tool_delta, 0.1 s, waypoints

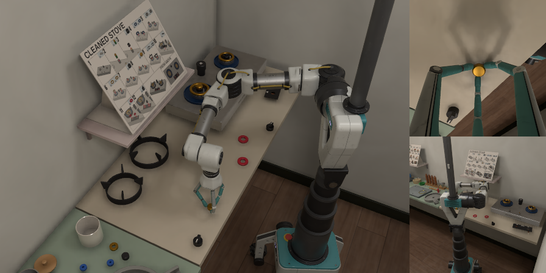R 19 1423 1044, 0 100 0, 95 0 -32, 29, tips 0 -18 200, 19 11 199, -19 11 200. Base. Camera 1434, 0 70 71, 100 0 0

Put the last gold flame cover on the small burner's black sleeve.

R500500502500500500484t500507497i490494496m510494496 B500500500
